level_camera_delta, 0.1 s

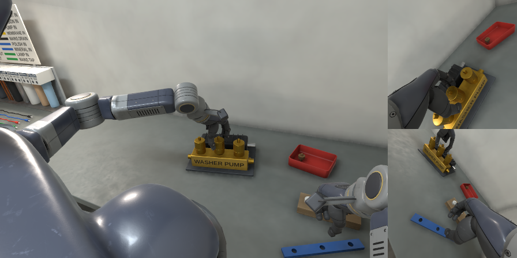R 248 498 373, 0 100 0, 0 0 100, 27, tips 15 26 124, 24 68 126, 6 68 125, -10 40 67, -21 39 60. L 32 486 714, -1 100 0, -65 0 -76, 44, tips 15 -17 125, 24 -76 126, 6 -76 126, -10 -41 62, -22 -40 57. Base. Camera 594, -6 51 86, 99 11 0

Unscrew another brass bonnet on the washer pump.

R500500500500500500499t500500500i500500500m500500500r500500500l501500500 L501499501499544499501t500500500i500500500m500500500r500500501l500500502 B500500500
